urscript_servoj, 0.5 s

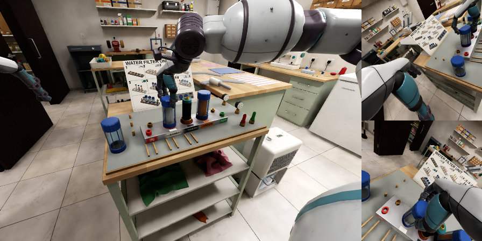R joints 10 112 39 123 80 -68 61, 672 -366 166, 0 -1 -100, 98 -18 0, 50, tips 20 22 153, 34 92 154, 9 93 154. L joints 114 28 -43 95 75 -94 7, 797 49 226, 0 -1 -100, -65 76 -1, 119, tips 21 14 152, 30 -130 154, 6 -130 154. Torso joints 278. Camera 246 -59 390, 64 -56 -52, -66 -75 0
servoj([0.1675, 1.9534, 0.6753, 2.1381, 1.3887, -1.1869, 1.0707]) # right
rq_move(147) # right
set_thumb([0.020, 0.022, 0.153]) # right
set_index([0.034, 0.092, 0.154]) # right
set_middle([0.009, 0.093, 0.154]) # right
servoj([1.9928, 0.4972, -0.7529, 1.6495, 1.3087, -1.6392, 0.1163]) # left
rq_move(0) # left
set_thumb([0.021, 0.014, 0.152]) # left
set_index([0.030, -0.130, 0.154]) # left
set_middle([0.006, -0.130, 0.154]) # left
set_torso([0.278])

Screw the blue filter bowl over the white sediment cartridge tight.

servoj([0.1587, 1.9933, 0.6762, 2.1547, 1.3431, -1.2717, 1.2878]) # right
rq_move(181) # right
set_thumb([0.026, 0.049, 0.148]) # right
set_index([0.032, 0.078, 0.152]) # right
set_middle([0.008, 0.079, 0.150]) # right
servoj([1.9950, 0.4943, -0.7549, 1.6510, 1.3068, -1.6407, 0.1200]) # left
